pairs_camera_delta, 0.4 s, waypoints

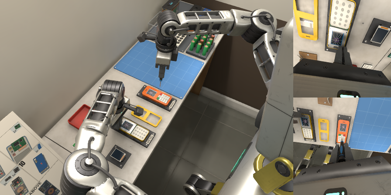R 58 -94 823, -4 61 79, 16 -78 61, 16. L -109 105 834, -3 60 80, -50 68 -54, 4. Base. Camera 759, 3 -61 -79

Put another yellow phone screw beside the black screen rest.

R: position x=+0 y=+0 z=+0 grip=-16 | L: position x=+0 y=+0 z=+0 grip=-1 | base forward=+0 left=+0 turn_left=+0.0
